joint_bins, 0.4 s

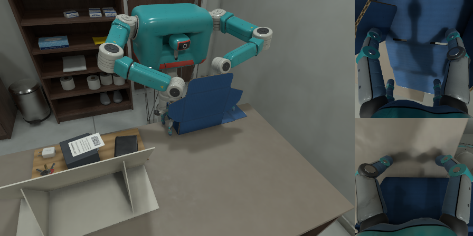R joints 81 43 -86 86 90 -73 -77, 504 -170 833, 0 3 -100, -72 70 2, 96, tips 0 -55 123, 55 0 123, 0 55 123, -56 0 123. L joints 86 36 -85 99 -107 75 -51, 479 81 864, 24 0 -97, -68 -71 -17, 126, tips 0 73 123, 74 0 123, 0 -73 123, -73 0 123. Torso joints 412. Base. Camera 1187 -490 1531, -68 33 -65, 39 92 6

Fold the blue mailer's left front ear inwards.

128 128 128 128 128 128 128 164 128 128 128 127 128 129 128 127 128 128 128 129 120 161 131 153 134 130 149 255 128 128 128 126 128 128 128 128 128 128 128 128 128 128 128 128
